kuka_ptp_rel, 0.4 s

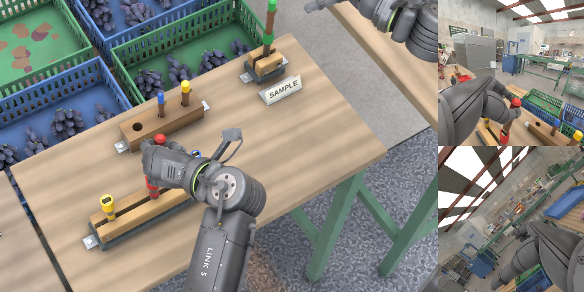R joints 41 65 -39 141 4 -62 157, 520 -188 451, 73 68 -5, 68 -73 1, 81, tips 13 -10 103, 18 89 104, 3 90 105, -11 90 102, -24 88 86. L joints 41 32 -58 113 -6 -76 119, 588 81 236, 60 -46 -65, -72 -67 -18, 6, tips 14 -27 104, 14 -53 105, 6 -38 53, -8 -36 47, -17 -33 44. Torso joints 799. Camera 149 473 1238, 31 -39 -87, -76 -65 2

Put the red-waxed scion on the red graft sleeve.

L: PTP_REL {A1 -1.00, A2 0.52, A3 0.83, A4 -0.39, A5 0.83, A6 1.73, A7 1.08}
L: GRIP(0.0)
